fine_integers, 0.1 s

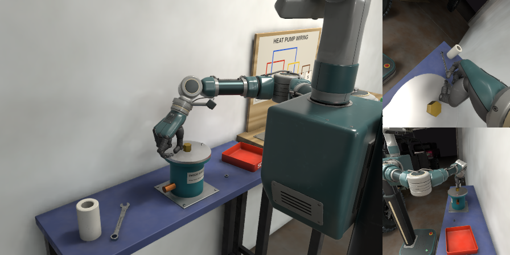R 513 -4 930, 0 -1 -100, -10 100 -1, 12, tips 18 28 106, 19 66 108, 7 44 67, -10 42 59, -22 41 53. Camera -199 606 1407, 66 -65 -38, -69 -72 2
51263,-374,92989,-1565,31372,-99,1184,1792,2792,10616,1891,6570,10798,663,4382,6717,-997,4158,5871,-2205,4126,5318

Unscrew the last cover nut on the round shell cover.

51264,-347,93080,4990,31028,-41,1140,1799,2836,10655,1786,6551,10794,663,4329,7291,-997,4096,6323,-2151,3993,5621
